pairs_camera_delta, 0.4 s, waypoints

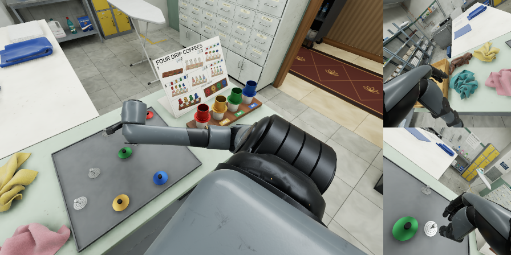R -250 10 724, -2 62 78, -53 -67 52, 22, tips 17 27 123, 25 66 125, 6 66 124, -13 40 67. L -586 349 95, 0 64 77, 89 35 -30, 96, tips 17 13 122, 29 -106 123, 6 -107 125, -18 -107 121. Base. Head -52 50. Camera 659, 0 -64 -77

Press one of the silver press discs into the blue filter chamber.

R: position x=-8 y=+13 z=+11 rotation rx=+0.0 ry=-0.8 rz=+0.0 grip=+1 thumb thumb_x=+0 thumb_y=-1 thumb_z=+0 index index_x=+0 index_y=+1 index_z=+0 middle middle_x=+0 middle_y=-1 middle_z=-1 ring ring_x=+0 ring_y=+0 ring_z=+0 | L: position x=+1 y=+0 z=+0 | base forward=+0 left=+0 turn_left=+0.0
